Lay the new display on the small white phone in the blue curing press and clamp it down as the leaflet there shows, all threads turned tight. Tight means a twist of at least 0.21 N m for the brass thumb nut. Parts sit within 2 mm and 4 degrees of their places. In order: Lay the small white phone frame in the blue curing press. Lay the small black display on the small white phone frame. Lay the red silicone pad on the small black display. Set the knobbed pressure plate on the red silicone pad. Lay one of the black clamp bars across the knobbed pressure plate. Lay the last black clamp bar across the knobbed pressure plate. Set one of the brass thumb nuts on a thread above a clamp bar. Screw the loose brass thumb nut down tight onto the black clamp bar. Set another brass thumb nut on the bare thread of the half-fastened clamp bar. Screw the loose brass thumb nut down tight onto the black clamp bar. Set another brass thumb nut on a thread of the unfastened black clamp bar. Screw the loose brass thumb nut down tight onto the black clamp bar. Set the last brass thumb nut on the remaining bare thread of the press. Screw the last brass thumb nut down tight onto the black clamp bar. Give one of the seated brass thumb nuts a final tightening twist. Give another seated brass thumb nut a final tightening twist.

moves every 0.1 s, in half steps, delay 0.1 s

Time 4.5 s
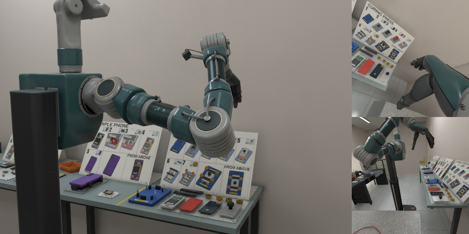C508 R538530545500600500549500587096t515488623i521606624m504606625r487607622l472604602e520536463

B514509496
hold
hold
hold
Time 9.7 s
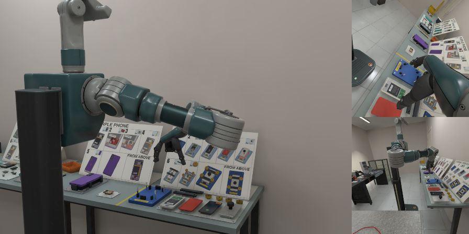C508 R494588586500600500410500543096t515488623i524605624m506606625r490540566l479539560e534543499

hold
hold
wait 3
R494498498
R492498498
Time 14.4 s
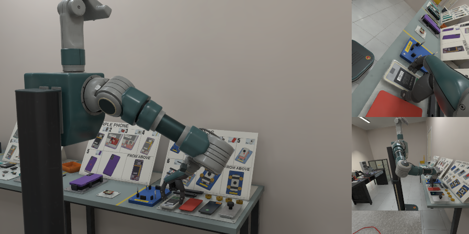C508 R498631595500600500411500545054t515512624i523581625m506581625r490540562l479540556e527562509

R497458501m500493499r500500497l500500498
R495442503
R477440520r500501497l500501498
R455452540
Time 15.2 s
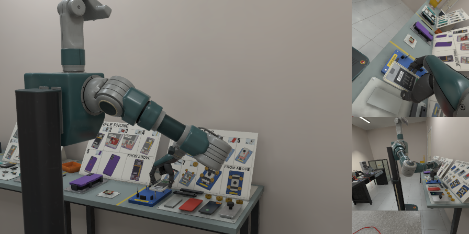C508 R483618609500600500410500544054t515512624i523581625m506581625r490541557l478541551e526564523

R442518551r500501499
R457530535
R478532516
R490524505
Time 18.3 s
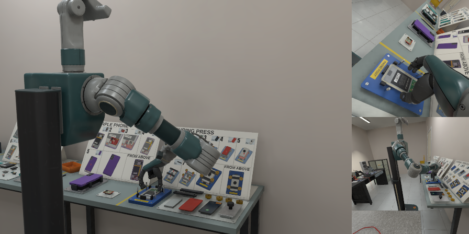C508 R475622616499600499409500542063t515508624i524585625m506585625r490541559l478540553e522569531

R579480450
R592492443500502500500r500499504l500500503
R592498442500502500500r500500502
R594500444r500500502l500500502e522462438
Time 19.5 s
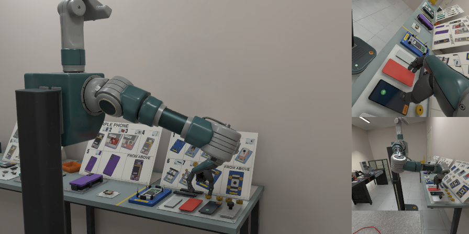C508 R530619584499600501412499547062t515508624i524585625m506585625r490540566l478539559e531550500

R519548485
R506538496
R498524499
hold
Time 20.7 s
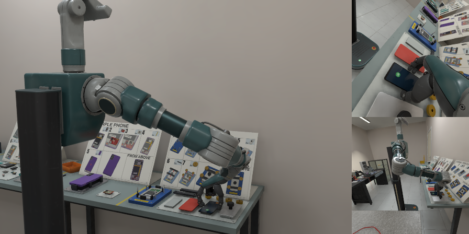C508 R535632581500600500412500548058t515511624i524583625m506583625r490540566l478539559e529556503

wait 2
Rt500503500i500497500m500498500
Rt500505500i500495500m500495500
Ri500495500
Rt500499500i500499500m500495500
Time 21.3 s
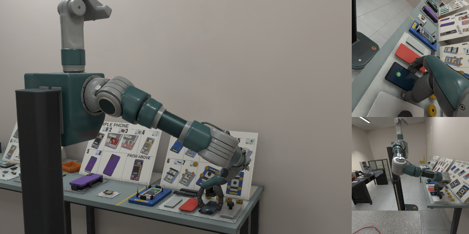C508 R535632581500600500412500548053t515513624i524581625m506581625r490540566l478539559e529556503

Rt500504500i500499500m500499500
Rt500510499i500497499m500498499r500500498l501500498
Rt501516498i499494499m500496499r500500497
R496488499t501513499l501500497
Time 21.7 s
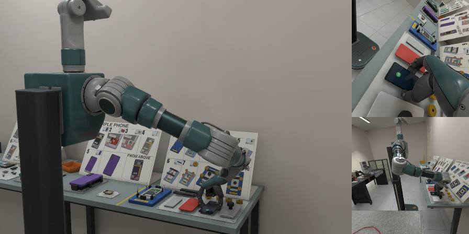C508 R535632581500600500412500548051t515514624i524580625m506580625r490540564l479539558e529556503

R496476499t501513499i499492500m500493499r500500497
R496452501r500500497l500500498
R490438505r500500497l500500498e511470491
R467440519i500493499r500500497l500501498
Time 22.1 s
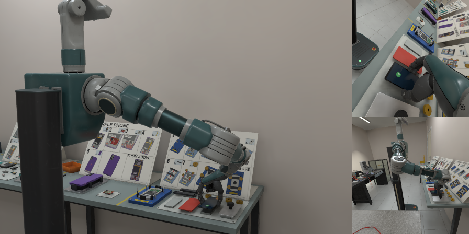C508 R534624582500600500412500548051t515514625i523579626m506580625r490540561l479539555e531552501

R438456535500498500500
R415476548t501514498r500501497l500501498
R404490555
R399498558499498502500
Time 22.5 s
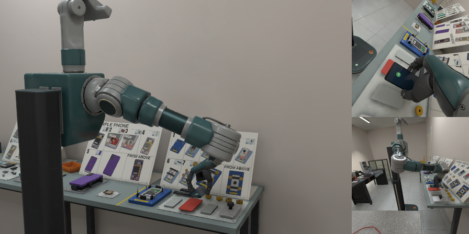C508 R520618590501600500412501547051t515514624i524579625m506580625r490541558l479541552e531553504

R400498556r500501499l500501499
R400498556502498501500e493528548
R400498556
R400498556500498500500r499501499l500500499
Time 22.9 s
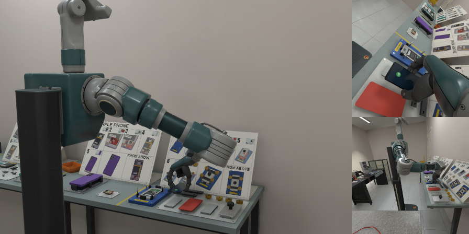C508 R500618602500600500411500546051t515514624i524579625m506580625r490541557l478542552e529559514

R400498556500498500500
R403500555
R408504552502498501500
R426520539
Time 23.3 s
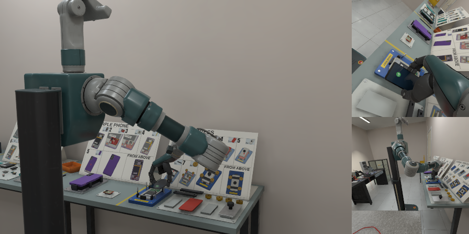C508 R480619613500600499410500544051t515514624i524579625m506580625r490542556l478541551e525566527

R449536528
R473538512
R489528503
R499516497
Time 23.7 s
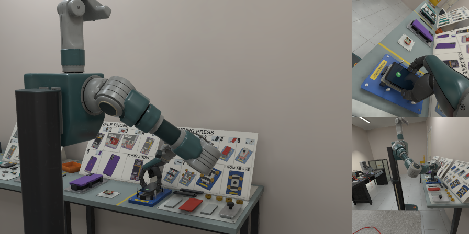C508 R474625617500600499410500544050t515514624i524579625m506580625r490542556l478541551e521571532

R499506497
hold
hold
R496502501501498498500
R493506502
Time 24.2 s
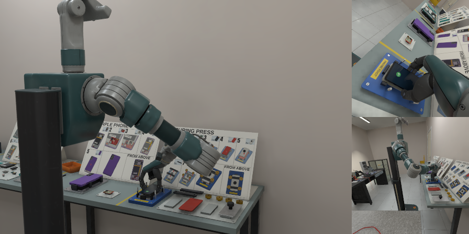C508 R474626617500600500410500544050t515514624i524579625m506580625r490542556l478541551e520571532

R493510502
R496510501
R498506499
hold
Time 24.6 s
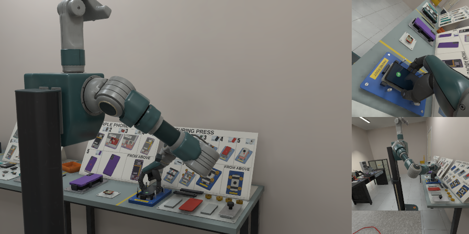C508 R473628617500600500410500543050t515514624i524579625m506580625r490542556l478541551e520572532

hold
Rt501510499i499495500m500495499r500501500
Rt500503500i500498500m500498500
Rt500499500i500501500m500501500r500499500
Rt500499500i500501500m500501500r500499500
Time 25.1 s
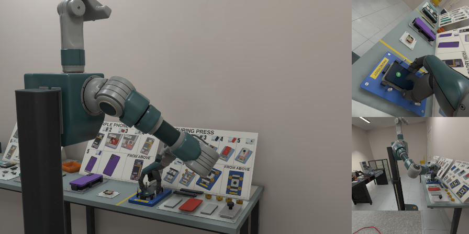C508 R474628617500600500410500543052t515513625i524580625m506580625r490543556l478541551e520572532

Rt500499500i500502500m500502500
Rt500498500i500503500m500503500
Rt500498500
Rt500498500i500501500m500501500r500499502l500499501
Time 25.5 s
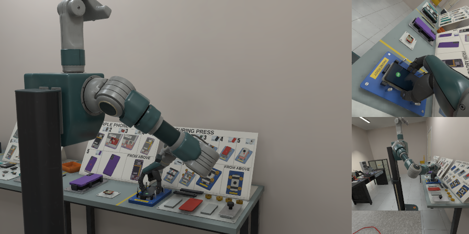C508 R474628617500600500410500543057t515511625i524583625m506583625r490542556l478541551e520572532

Rr500497503l501498505
Rr500499506l501498505
Rl501498504
Rr500500503l500500504
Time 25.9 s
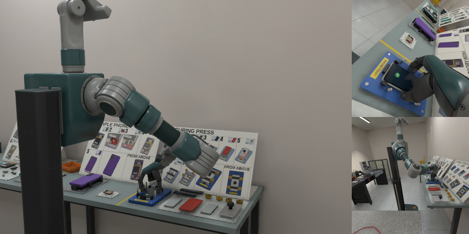C508 R474628617500600500410500543059t515510625i524583625m506583625r490540561l479539555e520572532

Rr500500502
Rr500500502l500500503
Rm500499500r500501503
Rt500505500i500498500m500498500r500500501l501500500
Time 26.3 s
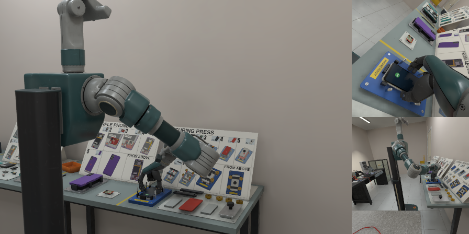C508 R474628617500600500410500543059t515510625i524583625m506583625r490540564l478539559e520572532

Rt500502500m500498500r500500502l501500500
Rt500502500i500499500r500500501
Rt500505500i500497500m500496500r500500499l500500499
Rt500501500i500499500m500499500r500501500l500501500
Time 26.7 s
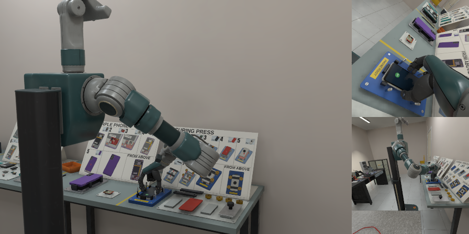C508 R474628617500600500410500543053t515513625i524581625m506581625r490540566l479539559e520572532

Rt500505500i500497500m500497500r500500499l500500499
Rt500499500i500499500m499500500r500500501l500500501
Rm500499500
Rm500501500
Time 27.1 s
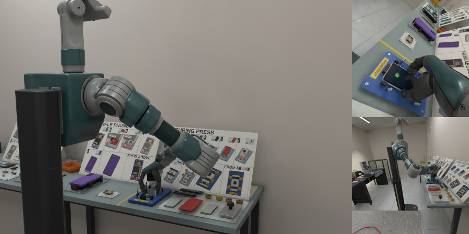C508 R474628617500600500410500543050t515514625i524579625m506579625r490540566l479539559e520572532

hold
hold
R496490499t500495500i500506500m500505500
R499476497m500505500
R506456494
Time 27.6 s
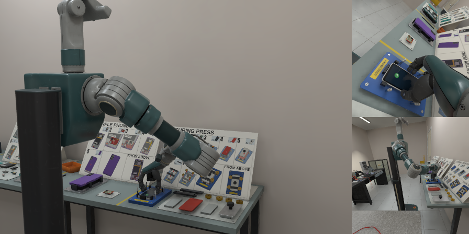C508 R474626617500600500410500543058t515511625i524584626m506583625r490540566l478539560e520571532

R518444485i500501500
R545456466
R572476447
R588494436e531458430
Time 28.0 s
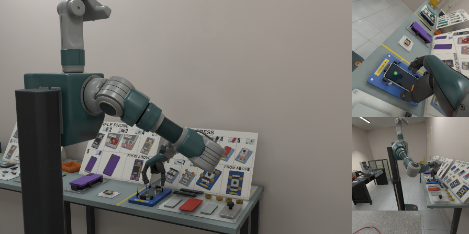C508 R482618611501600500410500543061t515509625i524585625m506585625r490540566l478539560e525566525

R590498435
R592500435
R590500436
R587504438
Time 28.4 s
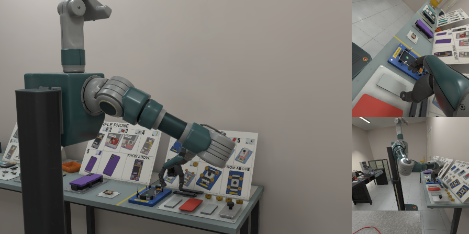C508 R501618598500600500410500543061t515509625i524585625m506585625r490540566l478539560e530557511

R582510442
R561528454
R534544471
R513544487
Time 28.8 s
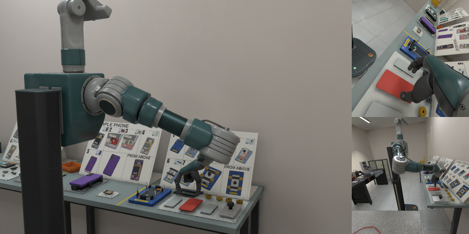C508 R515623589500600500410500543061t515509625i524585625m506585625r490540566l478539560e530554504

R501532496
R498516499
hold
hold
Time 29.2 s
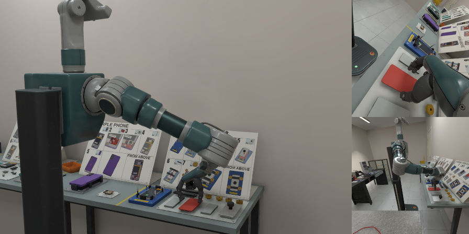C508 R515627588500600500410500543061t515509625i524585625m506585625r490540566l478539560e530556504

hold
R498506499500498500500
R501514498
R501520498
R498518499
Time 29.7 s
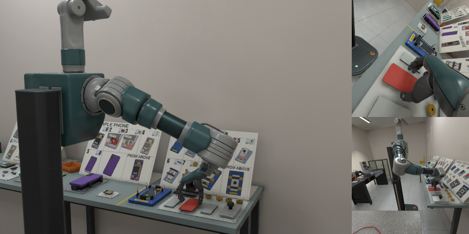C508 R516630588500600500409500542061t515509625i524585625m506585625r490540566l478539560e529557505

R496512499
hold
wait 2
Rt500504500i500495500m500495500
hold
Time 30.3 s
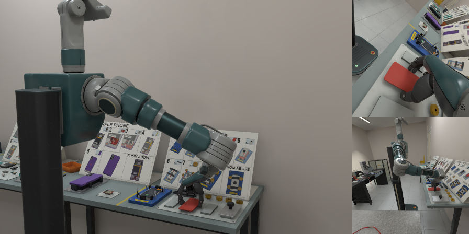C508 R516632588500600500409500542061t515509625i524585625m506584625r490540566l478539560e529558505

Rt500504500i500495500m500495500
Rt500501500i500499500m500499500
Rt500507499i500498499m500498499r500500499l500500499
Rt500512499i499495500m500495499r500500497l501500497
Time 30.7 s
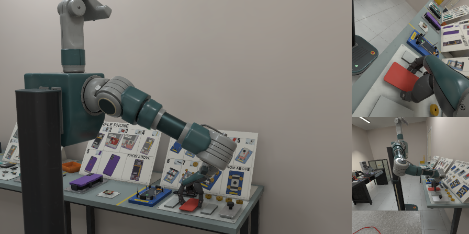C508 R516632588500600500409500542056t515511625i524581625m506581625r490540566l478539560e529558505

R498492499t500514499i499494500m500494499
R498482499t501514499i499492500m500492499r500500497l501501497
R496464501r500500497l501500497
R493442502l500500498
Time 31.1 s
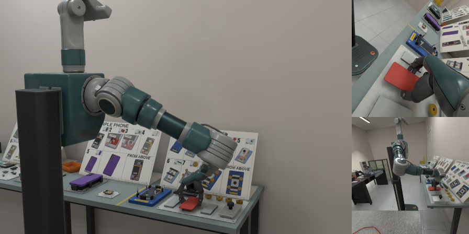C508 R516628588500600500409500543054t515512625i523580626m506580625r490540562l479540556e529557504

R476438515i500493499r500500497l500500498
R447450533e506494521
R420472552r500501497l500501498e501514542
R406488562
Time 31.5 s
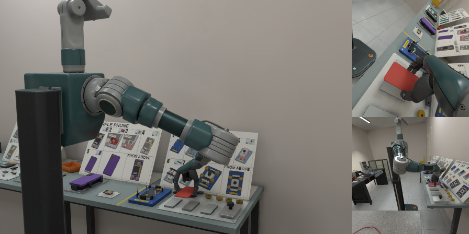C508 R507619594500600500409500542053t515512625i524580625m506580625r490540559l479540553e530555508

R401496565
R400498562r500501498l500501498
R403498561
R403500561
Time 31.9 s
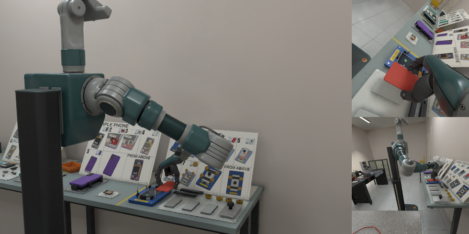C508 R488618607500600500409500542053t515512625i524580625m506580625r490541556l478541551e527563521

R415508557r499502499
R432526541
R459536524
R480534508
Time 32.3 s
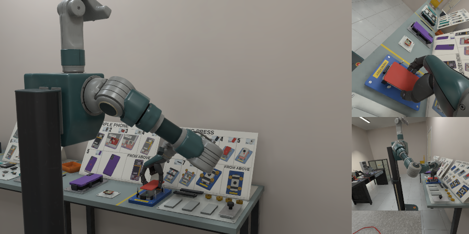C508 R474623616500600499409500542053t515512625i524580625m506580625r490543556l478541551e521570532

R494522500
R496510499
hold
R497500501
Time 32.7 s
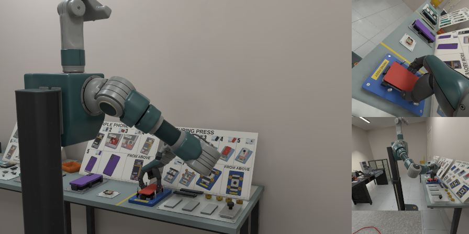C508 R473626616500600500409500542053t515512625i524580625m506580625r490543556l478541551e520571532

R498500499
hold
R498506499
R497512501
R497516501
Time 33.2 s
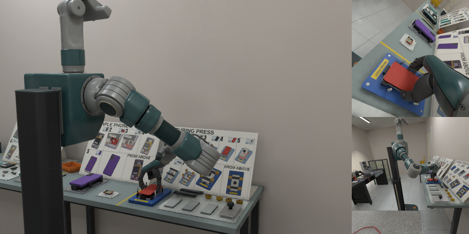C508 R474627616500600500410500543053t515512625i524580625m506580625r490543556l478541551e520572532

R497514501
hold
hold
hold
